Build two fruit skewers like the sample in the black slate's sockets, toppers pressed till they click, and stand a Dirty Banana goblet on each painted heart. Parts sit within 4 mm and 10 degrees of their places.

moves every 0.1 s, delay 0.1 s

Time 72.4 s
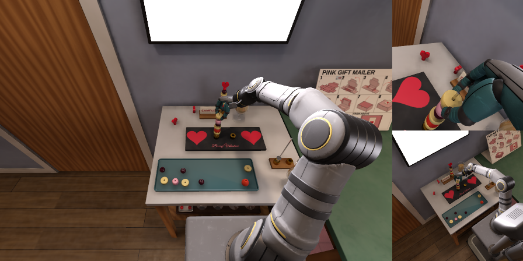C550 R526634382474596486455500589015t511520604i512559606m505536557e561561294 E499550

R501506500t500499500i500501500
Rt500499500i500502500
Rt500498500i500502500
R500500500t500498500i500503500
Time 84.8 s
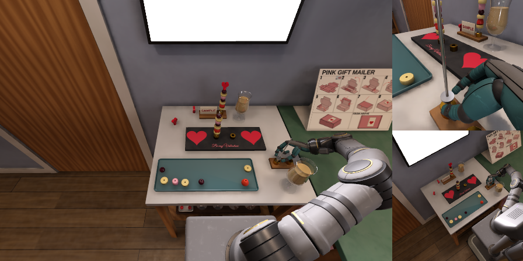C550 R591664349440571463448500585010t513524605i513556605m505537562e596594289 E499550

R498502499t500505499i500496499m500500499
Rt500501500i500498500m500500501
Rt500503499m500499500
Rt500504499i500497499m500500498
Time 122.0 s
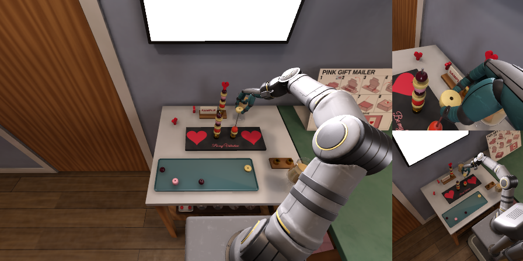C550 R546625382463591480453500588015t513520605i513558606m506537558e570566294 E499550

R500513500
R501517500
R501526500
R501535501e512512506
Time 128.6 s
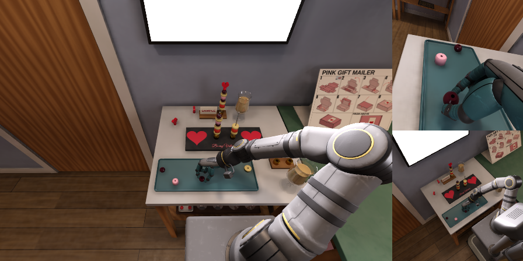C550 R508667326478591465415500553010t513524604i513555605m506537555e575566290 E499550

R533467531500516500500
R538466537500519501500
R539465540500520501500
R538464542500521501500
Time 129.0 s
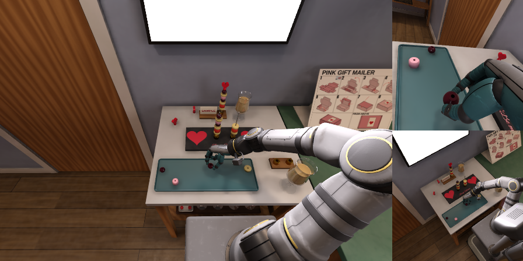C549 R518654336472591470427500568010t513524604i513555605m506537554e573560281 E499550

R537464543500522500500
R535464544500522500500
R532464544500521500500
R530464546500519500500
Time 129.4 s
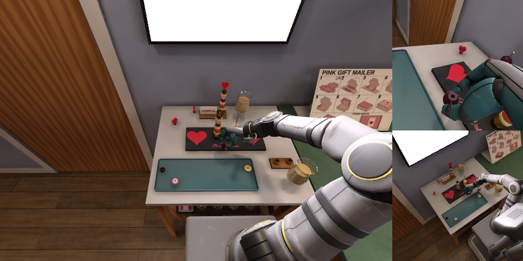C549 R531642351464591478447500585010t513524604i513555605m506537554e568557277 E499550

R528464548500518500500
R526464550500518500500
R524466549501518500500
R519472542501517500500
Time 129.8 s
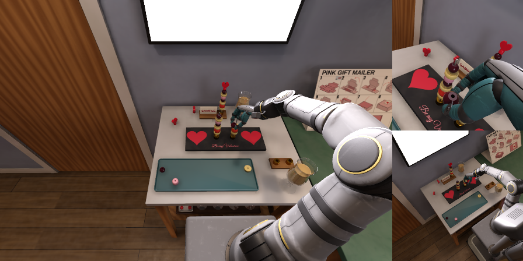C549 R539631366461591485465500594010t513524604i513555605m506537554e566556279 E499550

R514480534501514500500
R508494522500510500500
R504505513
R502508506
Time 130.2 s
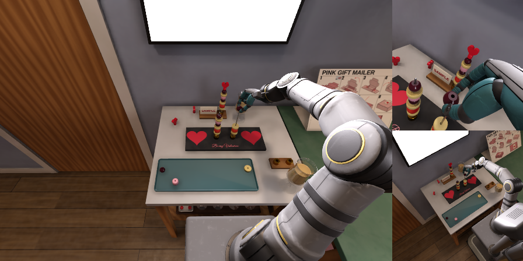C550 R546621381458591493484500599010t513524604i513555605m506537554e565558284 E499550

hold
R501501501501500499500
R500500500
hold
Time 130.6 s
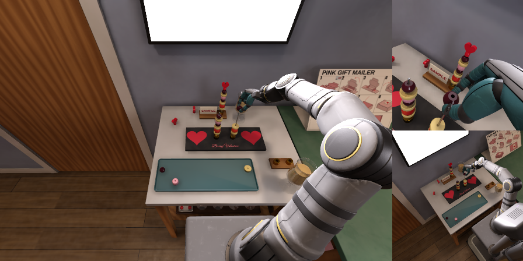C550 R546624382458591494486500599010t513524604i513555605m506537554e566559285 E499550

hold
R501501499500500501500
R502503499
R502506499
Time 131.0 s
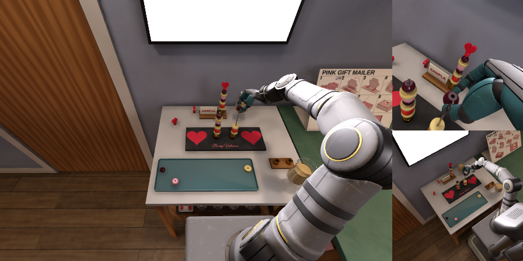C550 R546624382458591494486500599010t513524604i513555605m506537554e566559285 E499550

R501508500
R501509500
R501510500
R501512500
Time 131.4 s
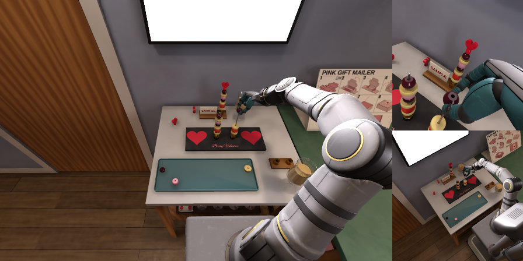C550 R547627382458591494486500599010t513524604i513555605m506537554e567559285 E499550

R500515500t502508498i501494498
R500523501
R500531500
R500536500
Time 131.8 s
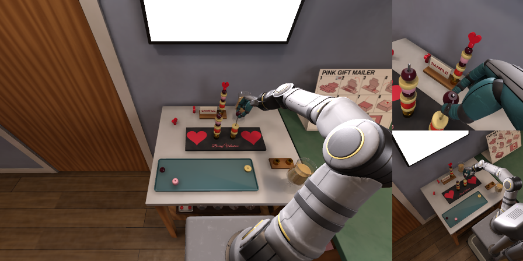C550 R547633382458591494486500599009t514524604i513555605m506537554e569561287 E499550

R500535500
R500529500
R500521500t500506499i501495499
R500513500t500502500i500498500
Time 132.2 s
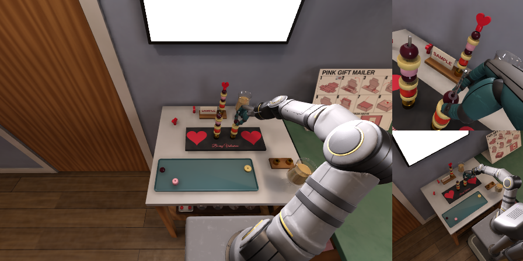C550 R547644382458591494486500599009t514524604i513555605m506537554e573565290 E499550

R500508500t500499500i500501500
Rt500499500i500501500
Rt500498500i500502500
Rt500498500i500502500
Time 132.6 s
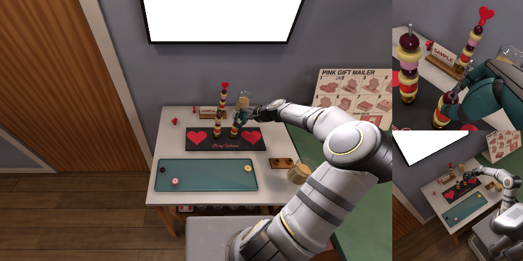C550 R547647382458591494486500599012t514522605i513557605m506537554e574567291 E499550

Rt500497500i500503500
Rt500496500m500500502
Ri500502500m500500505
R502499500t499498500i500502500m500499506
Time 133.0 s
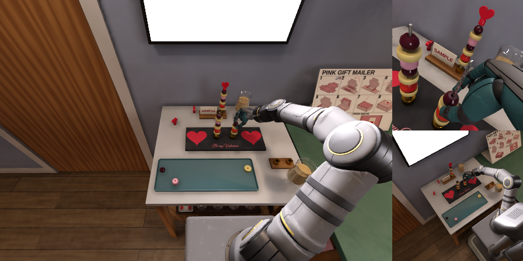C550 R547647382458591494486500599016t514519605i513559605m506537555e574567291 E499550

R512498500499500500500t499497500i500503500m500500505
R521495497499499500500m500500504
R524492486499496500500i500502500
R518489472500492500500
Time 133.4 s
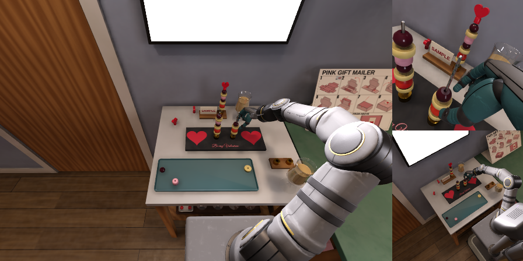C550 R551646381458591493485500599020t513517605i513562605m506537561e575567291 E499550

R503488457500489500500t500499500
R487489449500487500500
R471495450500484500500
R460501457499483500500
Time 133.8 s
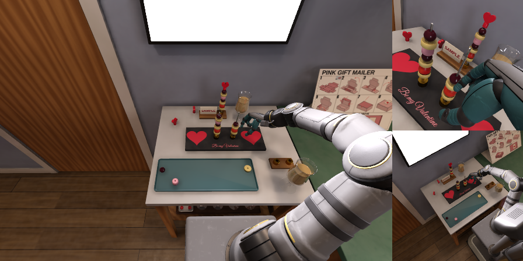C550 R552643369459591490475500597021t513516605i513563605m506537562e576563282 E499550

R451508465499482501500
R444512470499483501500
R440514472499484501500
R439515472500484500500
